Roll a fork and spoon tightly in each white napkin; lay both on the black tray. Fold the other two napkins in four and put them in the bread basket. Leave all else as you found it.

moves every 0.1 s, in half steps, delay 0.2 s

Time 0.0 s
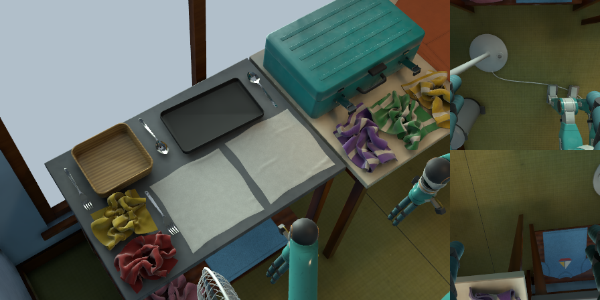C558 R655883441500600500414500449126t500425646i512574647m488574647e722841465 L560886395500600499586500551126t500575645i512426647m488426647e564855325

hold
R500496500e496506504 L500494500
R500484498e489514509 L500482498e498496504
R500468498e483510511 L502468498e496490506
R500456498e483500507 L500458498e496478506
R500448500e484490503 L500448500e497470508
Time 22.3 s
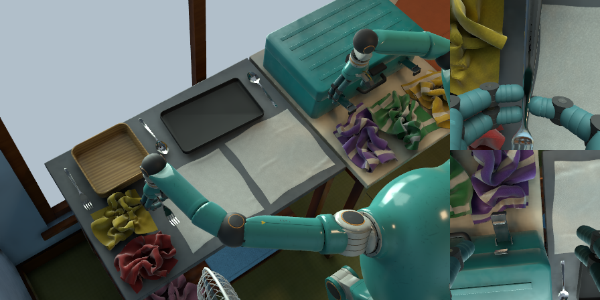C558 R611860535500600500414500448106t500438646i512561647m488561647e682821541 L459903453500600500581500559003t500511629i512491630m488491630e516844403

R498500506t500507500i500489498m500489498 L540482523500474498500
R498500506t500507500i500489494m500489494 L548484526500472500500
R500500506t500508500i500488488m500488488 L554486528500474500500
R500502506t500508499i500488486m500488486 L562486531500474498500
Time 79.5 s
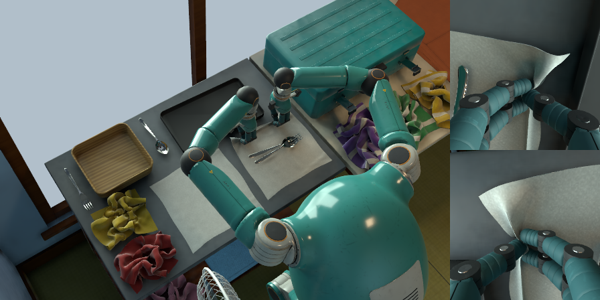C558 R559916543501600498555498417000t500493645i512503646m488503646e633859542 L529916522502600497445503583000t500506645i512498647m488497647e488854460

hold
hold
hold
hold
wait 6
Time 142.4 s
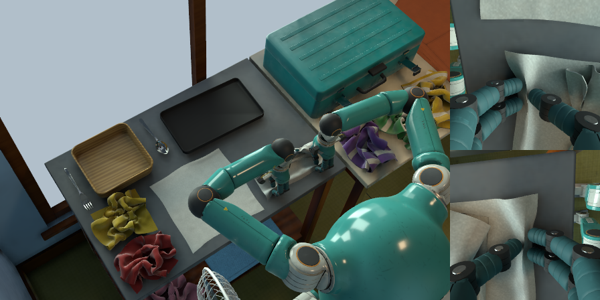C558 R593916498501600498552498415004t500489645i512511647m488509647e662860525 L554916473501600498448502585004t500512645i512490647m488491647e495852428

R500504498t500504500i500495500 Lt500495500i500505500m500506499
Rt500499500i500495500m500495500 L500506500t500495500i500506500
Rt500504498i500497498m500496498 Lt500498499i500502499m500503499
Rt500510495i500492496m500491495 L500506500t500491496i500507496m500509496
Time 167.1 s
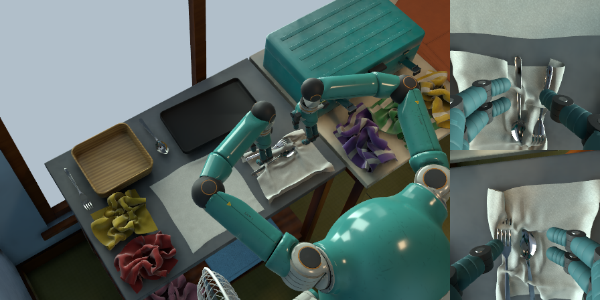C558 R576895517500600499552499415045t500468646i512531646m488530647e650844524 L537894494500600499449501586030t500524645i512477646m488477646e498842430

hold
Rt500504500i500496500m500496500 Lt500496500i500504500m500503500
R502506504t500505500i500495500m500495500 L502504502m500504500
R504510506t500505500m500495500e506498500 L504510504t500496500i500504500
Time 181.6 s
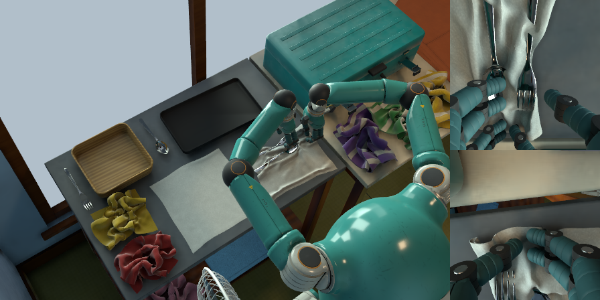C558 R587916528501600498552498414004t500489646i512510646m488510647e661854525 L563909519512599507448500585040t500529646i512472647m488472647e519853450

L502522504
L502516502
hold
L500504500
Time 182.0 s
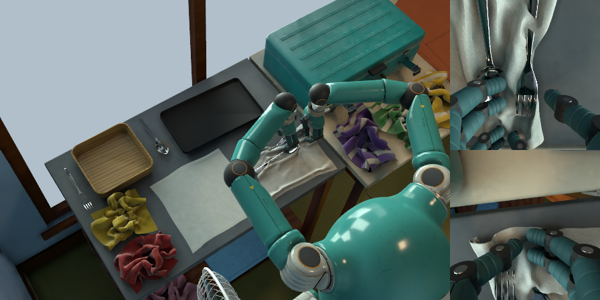C558 R587916528501600498552498414004t500489646i512510646m488510647e661854525 L564913520512599507448500585040t500529646i512472647m488472647e520855451

hold
hold
hold
hold
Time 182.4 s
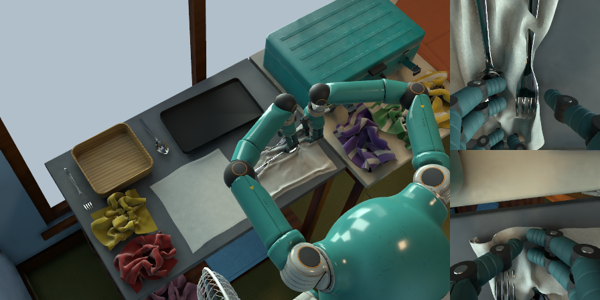C558 R587916528501600498552498414004t500489646i512510646m488510647e661854525 L564914520512599507448500585040t500529646i512472647m488472647e520856451

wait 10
Lt500496500i500503500m500504500
Lt500495500i500505500m500505500
Lt500495500m500505500
Lt500495500i500505500m500505500
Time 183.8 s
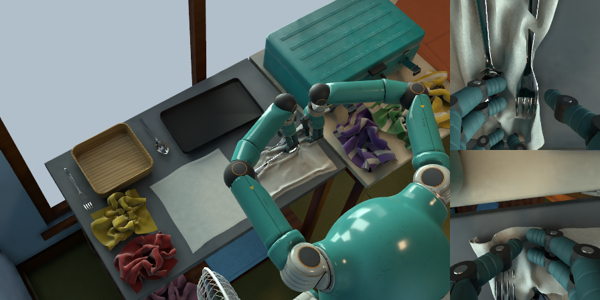C558 R587916528501600498552498414004t500489646i512510646m488510647e661854525 L564914520512599507448500585039t500529646i512472647m488473647e520856451

Lt500495500i500505500m500505500
Lt500495500i500505500m500505500
Lt500495500i500505500m500505500
Lt500495500i500505500m500505500
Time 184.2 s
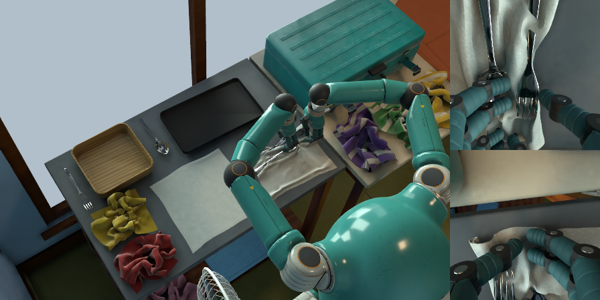C558 R587916528501600498552498414004t500489646i512510646m488510647e661854525 L565914520512599507448500585027t500522646i512477647m488479647e520856451

Lt500500499i500506500m500505500
Lt500501500i500506500m500502500
Li500506500m500500499
Li500507499
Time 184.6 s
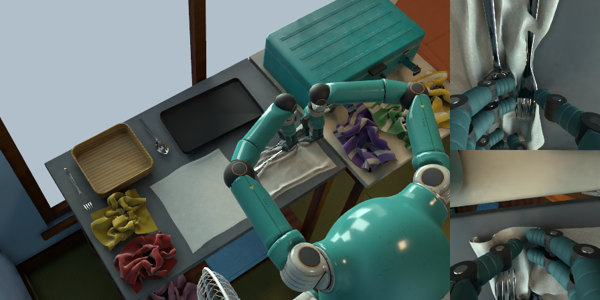C558 R587916528501600498552498414004t500489646i512510646m488510647e661854525 L564914520512599507448500585018t500518646i512482647m488483647e520856451

Li500507499m500499500
Li500507499
Li500507499
Li500507499
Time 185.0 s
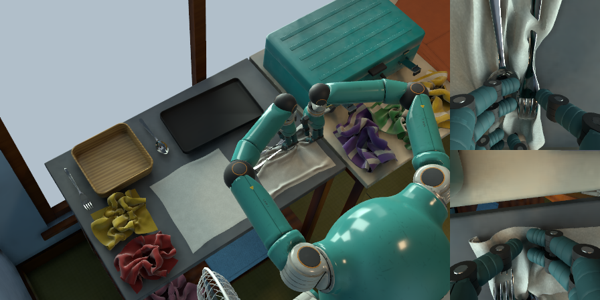C558 R587916528501600498552498414004t500489646i512510646m488510647e661854525 L565914520512599507448500585018t500520646i512487647m488484646e520856451

Li500506500
Li500507500
Li500507499
Lt500498499i500504498m500501499
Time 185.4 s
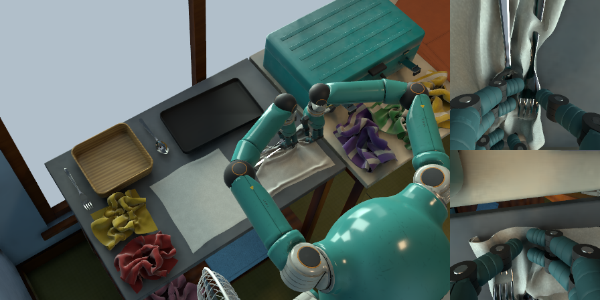C558 R587916528501600498552498414004t500489646i512510646m488510647e661854525 L565914520512599507448500585016t500520646i512491648m488483647e520856451

Lt500494498i500505497m500504499
Lt500491497i500507496m500506498
Lt500491497i500508496m500507498
hold
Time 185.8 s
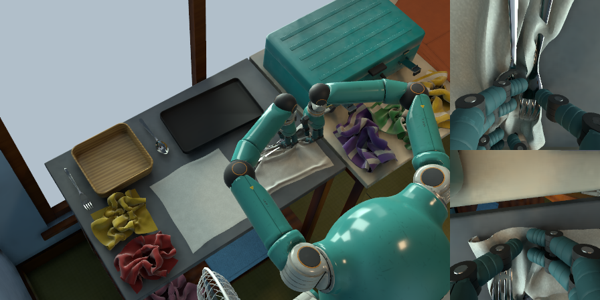C558 R587916528501600498552498414004t500489646i512510646m488510647e661854525 L565914520512599507448500585012t500519645i512495647m488484646e520856451

hold
Lt500493498
hold
Rt500499501
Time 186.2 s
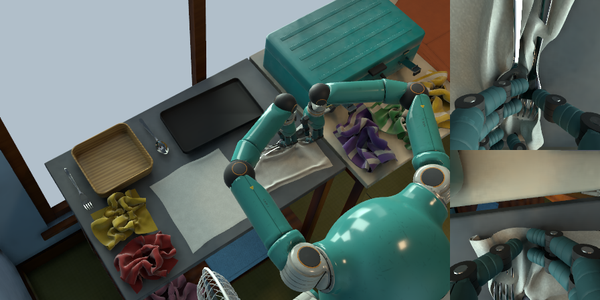C558 R587916528501600498552498414004t500489646i512510646m488510647e661854525 L564914520512599507448500585007t500516645i512495647m488490645e520856451

Li500508497
Lm500502500
hold
Lt500493498
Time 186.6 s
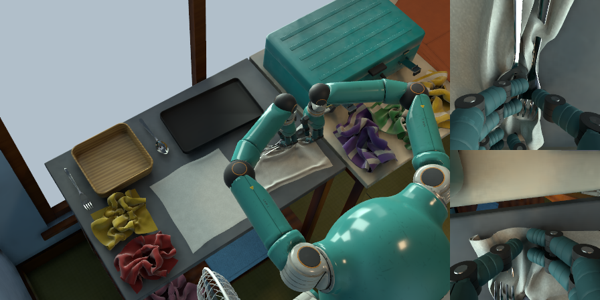C558 R587916528501600498552498414004t500489646i512510646m488510647e661854525 L564914520512599507448500585006t500516645i512495647m488490645e520856451

Rt500498500 Lt500492497
hold
Lm500502499
hold
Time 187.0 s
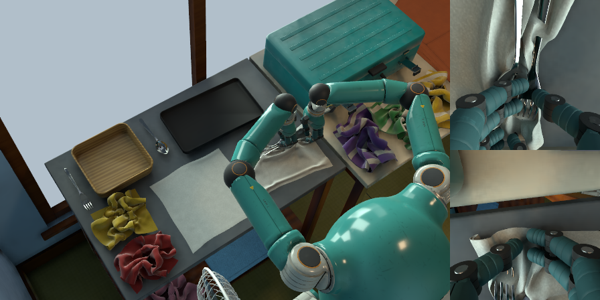C558 R587916528501600498552498414004t500489646i512510646m488510647e661854525 L565914520512599507448500585006t500516645i512496647m488490645e520856451

hold
hold
Rt500499501
hold
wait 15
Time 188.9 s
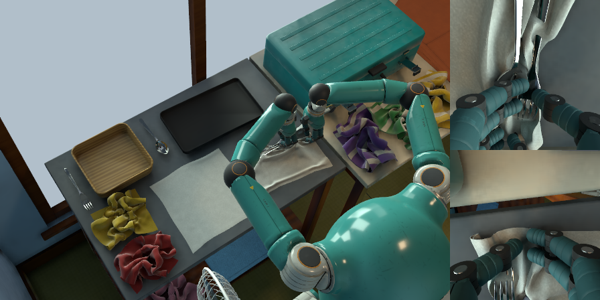C558 R587916528501600498552498414004t500489645i512510646m488510647e661854525 L565914520512599507448500585005t500516645i512496647m488490645e520856451

hold
hold
Li500508497
L496502498
L492502495
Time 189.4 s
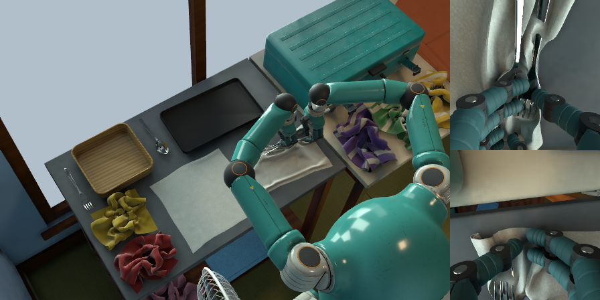C558 R587916528501600498552498414004t500489645i512510646m488510647e661854525 L565914520512599507448500585005t500516645i512496647m488490645e520856451

L490502495
L488502495
L490502495m500504499
L490504495
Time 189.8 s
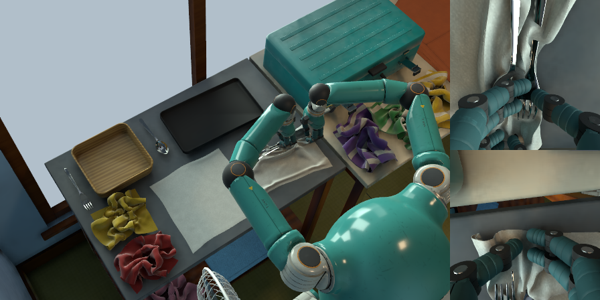C558 R587916528501600498552498414004t500489645i512510646m488510647e661854525 L563914519512599507448500585002t500514644i512501645m488489645e519856450

L488504493
L488504493500500500500
L488504495
L486504495
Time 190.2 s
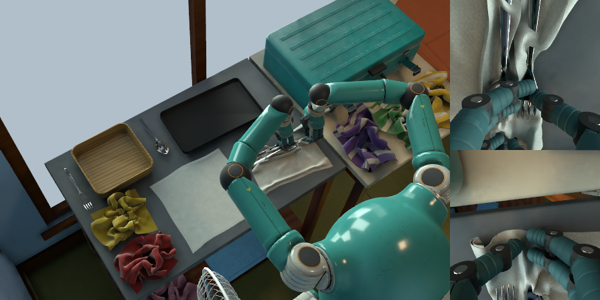C558 R587916528501600498552498414004t500489645i512510646m488510647e661854525 L562914518512599507448500585001t500513644i512503644m488488645e517856449

L488502495
L492498495t500496499i500502499m500502500
L496498498t500502502i500498502m500498502
Rt500498501 Lt500500502i500495502m500500502
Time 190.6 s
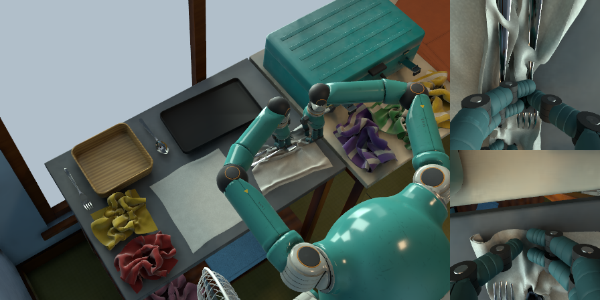C558 R587916528501600498552498414003t500489645i512510646m488510647e660854525 L559914516512599507448500585000t500511643i512502645m488492644e515856447

Lt500499502i500494502m500501502
R500500500500500500500 Lt500497501m500503501
Lt500496500m500504500
Lt500495500i500503500m500505500
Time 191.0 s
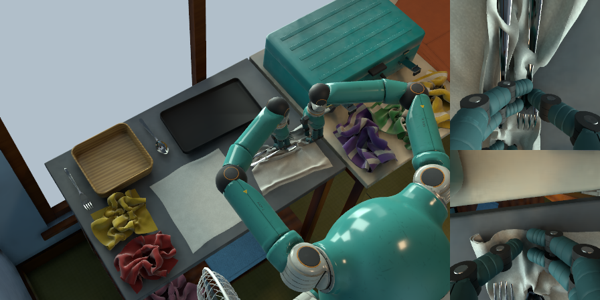C558 R587916528501600498552498414004t500489645i512510646m488510647e661854525 L558914516512599507448500585000t500511645i512499646m488492646e514856447

Lt500495500m500505500
Lt500495500m500505500
Lt500494500
Lt500496498i500505498m500503498
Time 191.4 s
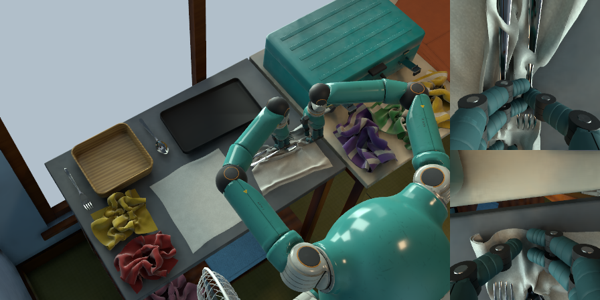C558 R587916528501600498552498414004t500488646i512510646m488510647e661854525 L559914516512599507448500585000t500507646i512497647m488495647e514856447

Rt500499500 Lt500492496i500507497m500506497
Lt500489494i500510495m500509496
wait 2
Rt500500501
Li500508496
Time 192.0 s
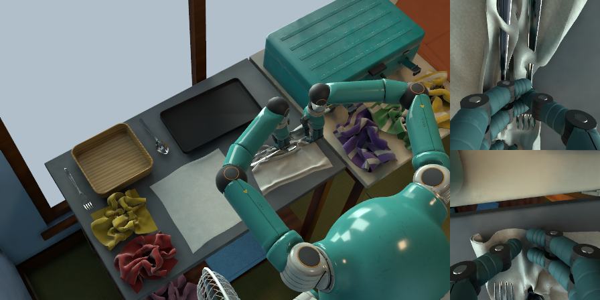C558 R587916528501600498552498414004t500489646i512510646m488510647e661854525 L559914516512599507448500585000t500505646i512499647m488498647e514856447

Lt500501500i500497500m500498500
hold
Rt500500499
Lt500492497i500508497m500507497
Lt500489495i500511496m500510496
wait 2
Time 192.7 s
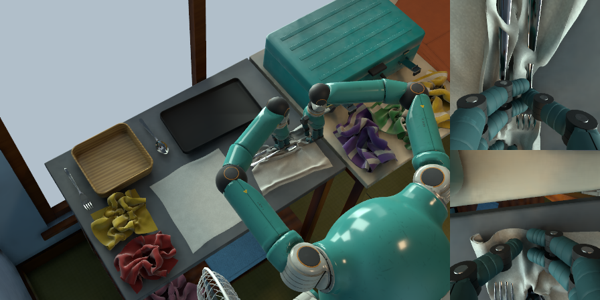C558 R587916528501600498552498414004t500489645i512510646m488510647e661854525 L559914516512599507448500585000t500505646i512497647m488497647e514856447

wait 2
Lt500501500i500497500m500498500
Lm500497500
Lt500501500
Lt500493497i500507498m500507498
Lt500490496i500511497m500510497
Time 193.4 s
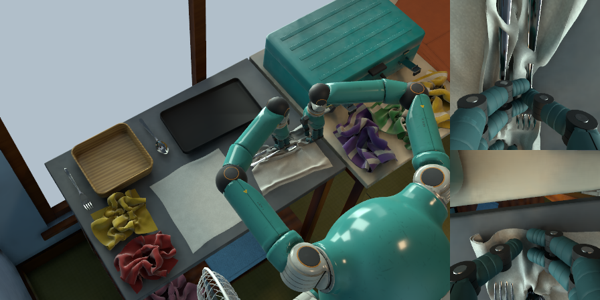C558 R587916528501600498552498414004t500489645i512510646m488510647e661854525 L559914516512599507448500585000t500505646i512496647m488496647e514856447

Lt500490496
Li500509496
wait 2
Lt500501500i500497500m500498500
Rt500497500i500503500m500503500 Lt500502500i500496500m500497500
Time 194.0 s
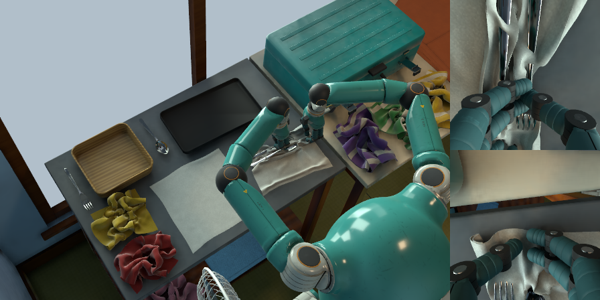C558 R587916528501600498552498414004t500489645i512510646m488510647e661854525 L559914516512599507448500585000t500504646i512499647m488498647e514856447

R498490500t500489500i500511500m500512500 L500488498498500502500t500506500i500493500m500493500
R496476498498500498500t500483500i500518500m500518500 L500474498496500506500t500515500i500484500m500484500
R494466494494500496500t500485500 L498464494493500508500t500522500i500478500m500478500
R493464489492500495500 L495464490491500507500t500519500i500480500m500480500
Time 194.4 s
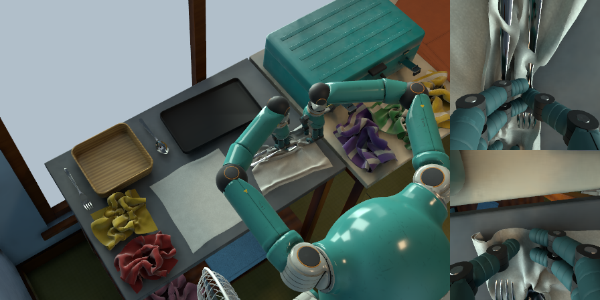C558 R587915528501600498552498414015t500483645i512515646m488515647e660854525 L558912516511599506448500585000t500508646i512494647m488494647e515855447

R489466489490500493500 L489468485488500503500
R487470489488500493500 L485474481484502497500
R483472487487498493500 L478478474482502495500
R483474485487498491500 L472482468480500494500
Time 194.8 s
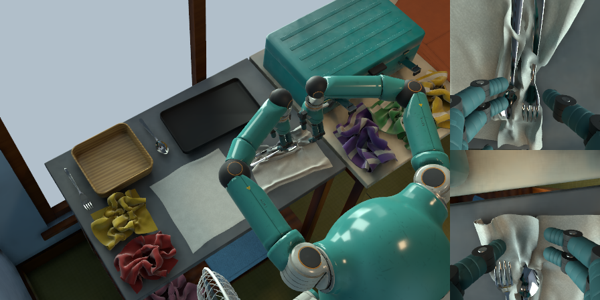C558 R585907525505600492551490415039t500471645i512528646m488527647e657851525 L557905513507600499448505585037t500528646i512474647m488474647e517850448

R479478482489500491500 L465486459480500494500
R477484482488500493500 L461490455482500495500
R481490484488500493500 L465494459484502497500
R485494487492500495500 L472496468488502497500
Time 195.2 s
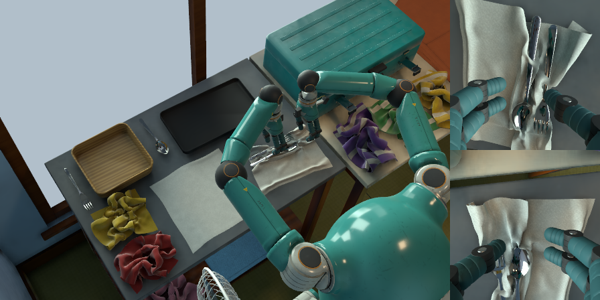C558 R581902522511598483551480416040t500471645i512528646m488528647e649850524 L551902505512598485449519584039t500529646i512472647m488472647e514849447

R490498493496500498500 L483500481492500497500
hold
hold
L500500500
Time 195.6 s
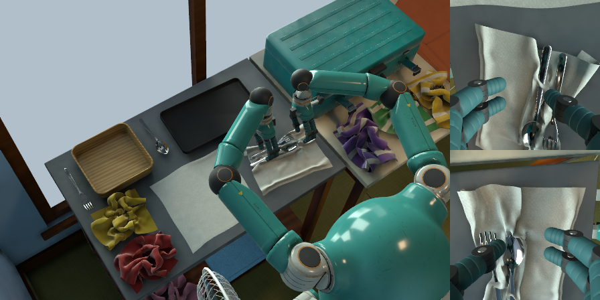C558 R579901519514597478550474418040t500471645i512528646m488528647e644850523 L546901499514597478450526583039t500529646i512472647m488472647e510849443

hold
L506504496
L517510493
L523520492
L523526492500500502500
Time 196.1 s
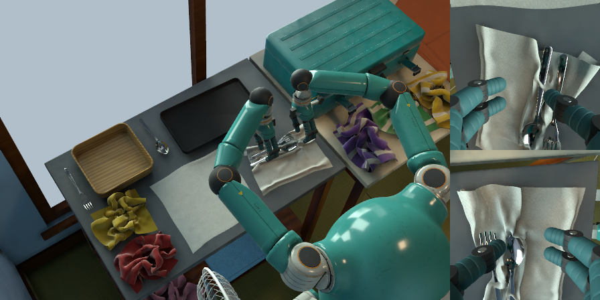C558 R579901520514597478550474418040t500471645i512528646m488528647e644850523 L546901499514597478450526583039t500529646i512472647m488472647e509850443

L516530495
L508534497
L502530498
L500524500
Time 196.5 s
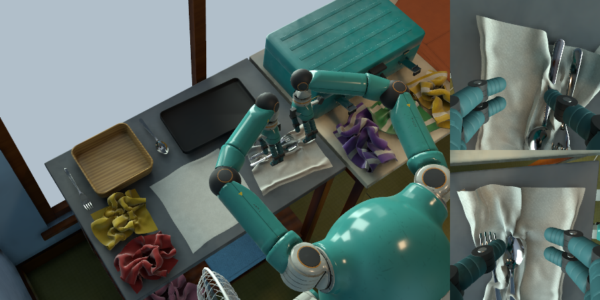C558 R579901520514597478550474418040t500471645i512528646m488528647e644850523 L550906498513597478450526583039t500529646i512472647m488472647e510852443

L500514500
hold
hold
hold
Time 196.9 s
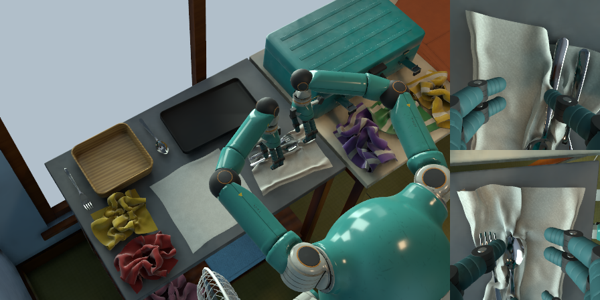C558 R579901520514597478550474418040t500471645i512528646m488528647e644850523 L551911497513597478450526583039t500529646i512472647m488472647e510855443

L500502500
L500506502
L500508502
L500506500
L500506500
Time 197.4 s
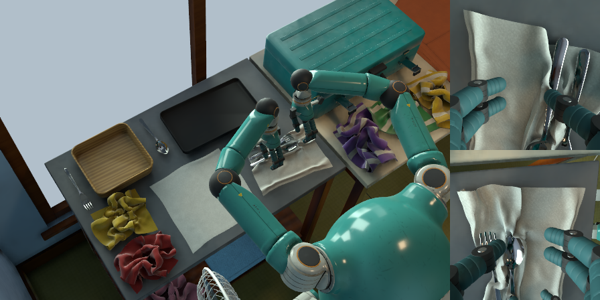C558 R579901520514597478550474418040t500471645i512528646m488528647e644850523 L551912497513597478450526583039t500529646i512472647m488472647e510855443

L500508500t500501500
L500512500t500502500
L500512498
L500500500500500500500t500505501
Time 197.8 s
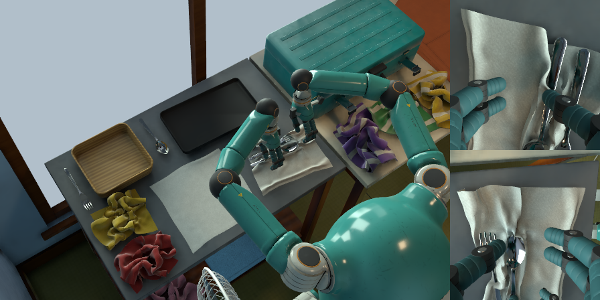C558 R579901519514597478550474418040t500471645i512528646m488528647e644850523 L551913498513597478450525583037t500526645i512472647m488472647e510856443

Lt500506502
L500500500
Lt500504502
hold
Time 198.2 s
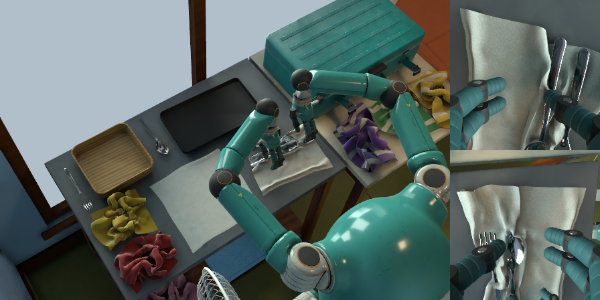C558 R579901520514597478550474418040t500471645i512528646m488528647e644850523 L551913498513597479450525583039t500529645i512472647m488472647e510856443

hold
hold
hold
L500494498498500498500t500501500
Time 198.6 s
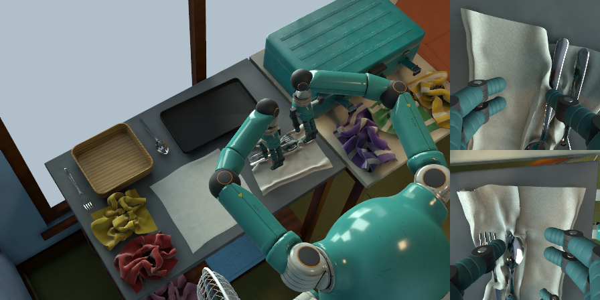C558 R579901519514597478550474418040t500471645i512528646m488528647e644850523 L551912498513597479450525583041t500530646i512472647m488472647e510855443

L500484498
L500478498t500499500
L500476500t500498499
L500476500
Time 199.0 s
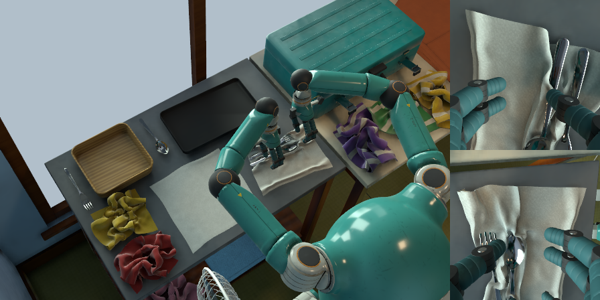C558 R579901520514597478550474418040t500471645i512528646m488528647e644850523 L551910497514597478450526583042t500531646i512472647m488472647e509855443

L500478500
L500486500
hold
hold
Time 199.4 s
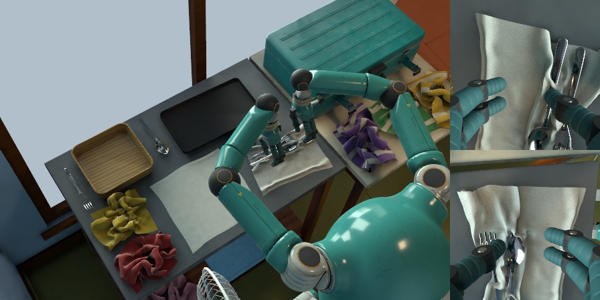C558 R579901520514597478550474418040t500471645i512528646m488528647e644850523 L551906497514597478450526583040t500529645i512472647m488472647e509852443

hold
R497500490504500502500t500508500i500492500m500491500 L487500511504500502500t500495500i500506499m500506499
R496502476508500505500t500512500i500488500m500488500 L472500522508500505500
R493504465512500507500t500512500m500488500 L462500529512500507500m500506500
R491508459513500509500t500502500i500499500m500498500 L457500533513500509500t500499500i500501500m500501500
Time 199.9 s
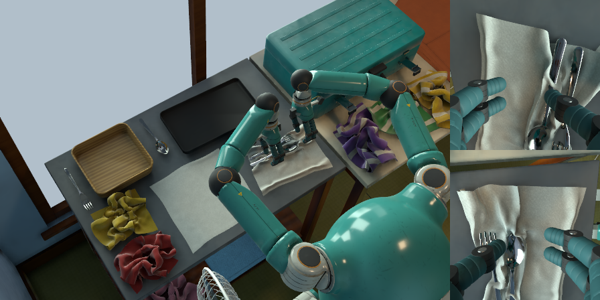C558 R578901519513597479550475417038t500472645i512527646m488527647e644850523 L550905498513597479450525583039t500529645i512473647m488473647e510852443

R489508455515500509500t500507498i500495499m500494498 L459500533515500509500t500496499i500503499m500503499
R489510455515500509500t500501500i500499500m500499500 L464502529515500509500t500497500i500502500m500501500
R487512455513500509500t500507498i500494499m500494499 L472502526515500511500m500502500
R485514457511500509500t500510496i500491497m500491497 L480502523513502509500t500496499i500503500m500504500
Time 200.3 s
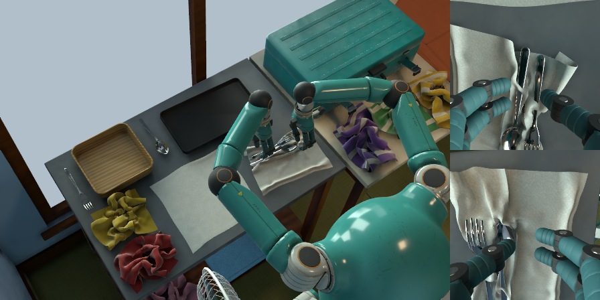C558 R576902511507599489552486415019t500481645i512519646m488517647e645850524 L541905505508599488449514585029t500524645i512478646m488478646e509850443

R483514455508500505500t500500501i500499500m500499500 L486504519510502505500t500499500i500501500m500501500
R482516450t500504499i500497499m500497499 L487510517504500502500t500501500i500499500m500499500
R482520450t500495503i500503502m500504502 L491516515t500502501
R483524457e471508492 L493520512
